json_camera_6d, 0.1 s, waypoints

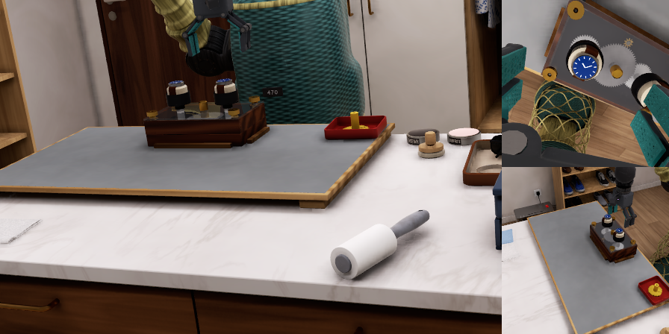R -72 -265 1926, 13 95 29, -96 4 28, 112. Camera 540, -13 -95 -29
{"arm": {"position": [-0.072, -0.265, 1.926], "rotation": [-0.251, 0.311, -0.916, -0.960, 0.043, 0.278], "gripper": 0.112}}

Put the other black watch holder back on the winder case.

{"done": true}
